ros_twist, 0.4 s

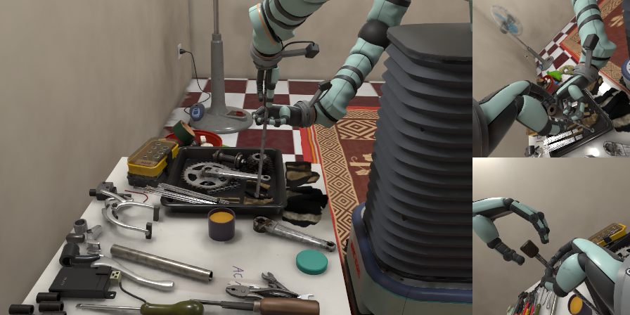R 492 80 605, 37 93 0, 93 -37 0, 0, tips 15 30 90, 16 44 91, 5 38 53. L 485 71 655, -1 2 -100, -19 98 2, 38, tips 12 -14 105, 18 -65 105, 4 -65 105. Camera 483 937 969, 7 -88 -46, -100 -8 0

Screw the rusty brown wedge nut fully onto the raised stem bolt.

right_twist: {linear: {x: 0.000, y: 0.000, z: 0.000}, angular: {x: 0.00, y: 0.00, z: 0.00}}
right_gripper: {position: 0.000}
right_thumb: {thumb_x: 0.000, thumb_y: 0.000, thumb_z: 0.000}
right_index: {index_x: 0.000, index_y: 0.000, index_z: 0.000}
right_middle: {middle_x: 0.000, middle_y: 0.000, middle_z: 0.000}
left_twist: {linear: {x: 0.003, y: -0.003, z: 0.000}, angular: {x: 0.01, y: 0.00, z: 1.76}}
left_gripper: {position: 0.038}
left_thumb: {thumb_x: 0.000, thumb_y: 0.000, thumb_z: 0.000}
left_index: {index_x: 0.000, index_y: 0.000, index_z: 0.000}
left_middle: {middle_x: 0.000, middle_y: 0.000, middle_z: 0.000}
